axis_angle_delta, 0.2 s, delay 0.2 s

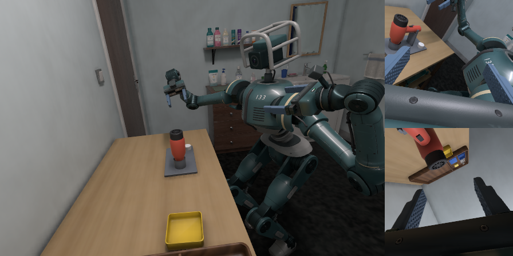R 463 -135 286, 19 84 -52, -90 35 25, 72. L 266 314 356, 21 -96 -18, -92 -26 30, 110. Base. Camera 733 777 530, -32 -87 -38, -92 38 -9

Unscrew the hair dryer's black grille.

right position: 1.8 2.9 -1.8; rotation: -0.20 0.79 -0.58 34.7
left position: 0.0 0.0 0.0
